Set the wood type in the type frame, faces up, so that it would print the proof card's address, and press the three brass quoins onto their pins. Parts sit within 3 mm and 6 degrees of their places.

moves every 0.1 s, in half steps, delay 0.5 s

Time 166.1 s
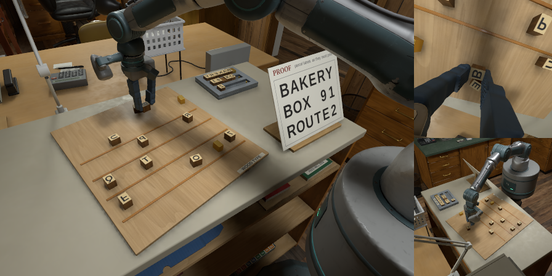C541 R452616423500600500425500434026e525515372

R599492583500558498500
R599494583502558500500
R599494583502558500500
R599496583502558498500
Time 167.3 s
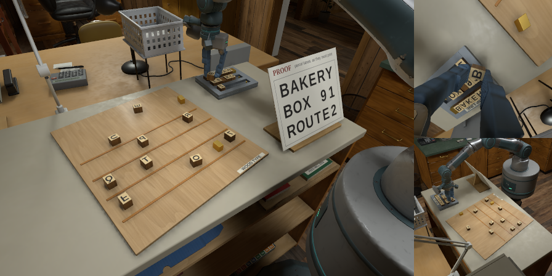C541 R510612473500600499412500547026e556508398

R542518532502524500500
R520518512502510500500
R506510502
hold
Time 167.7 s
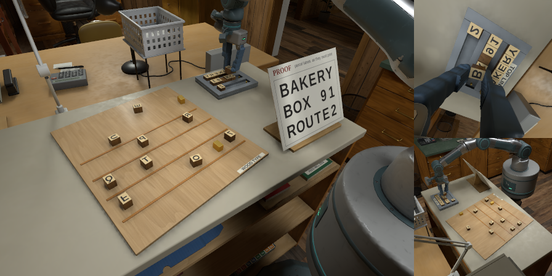C541 R529613489500600499435501576026e565516406

hold
hold
hold
hold
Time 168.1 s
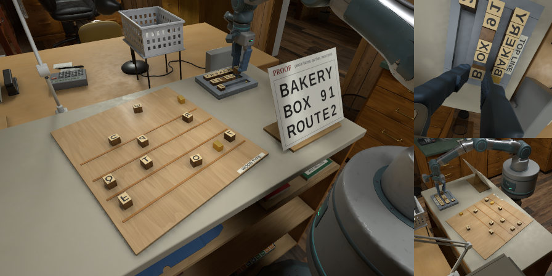C541 R534617494500600500444500583026e568521409

hold
R498496494
R498496492500502500500
hold
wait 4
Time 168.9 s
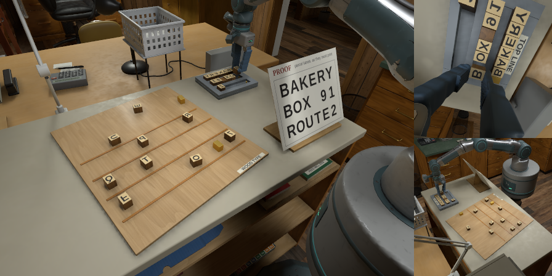C541 R534617493500600500444500583026e568521409

hold
R500506496
R500516496502498500500
R500522496
R500518496
R500516496
R498514496
R496508494
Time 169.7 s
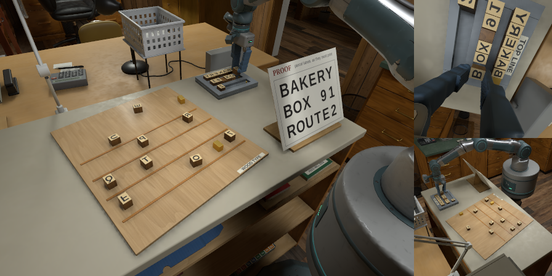C541 R534618493500600500444500583026e568521409

R494502494
hold
hold
hold
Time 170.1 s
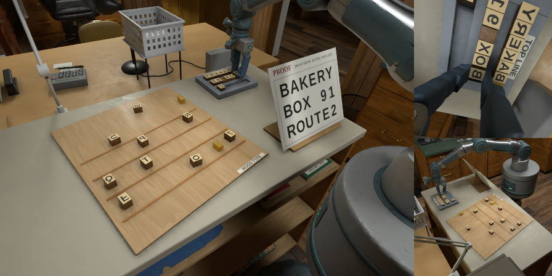C541 R534623493500600500444499583026e567523409

R500498496500502500510
R500498496500500500507
hold
hold
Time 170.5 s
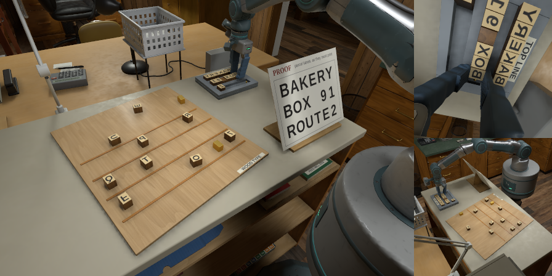C541 R533623493500600501444500583026e567524409

R500494496
R500474496
R498454496500498502500
R484452486500478500500
R470468474500452500500
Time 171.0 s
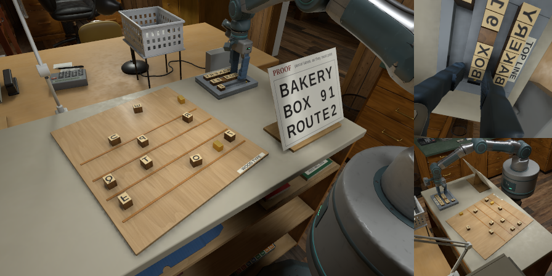C541 R533623493500600500444500583033e567524409

R454480461500430500500
R448482457502420500500
R447486451502414500500
R447488453500414500500
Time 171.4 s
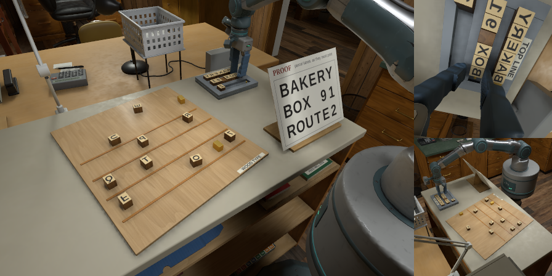C541 R533618493499600500443499582033e567520408

R447492453500414500500
R445492453500414500500
R445492453500412500500
R445492453500414500500
